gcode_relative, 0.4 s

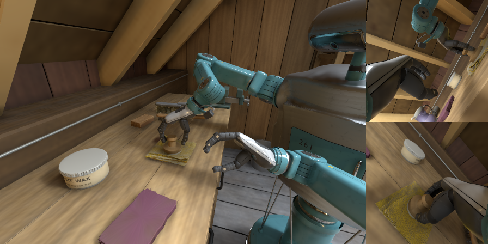R 529 -295 906, 8 -6 -99, 81 -57 10, 54, tips 15 13 124, 21 83 125, 4 81 125. L 507 -92 949, 85 -33 -40, -21 48 -85, 42, tips 15 -18 125, 21 -75 125, 4 -75 125. Camera 737 193 1205, -41 -82 -39, -89 45 -1

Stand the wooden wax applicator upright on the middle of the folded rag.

T1 G91 G1 X0.2 Y0.0 Z41.4 A0.0 B0.0 C0.5 S53.7
T2 G91 G1 X0.0 Y0.0 Z0.0 A0.0 B0.0 C0.0 S41.8
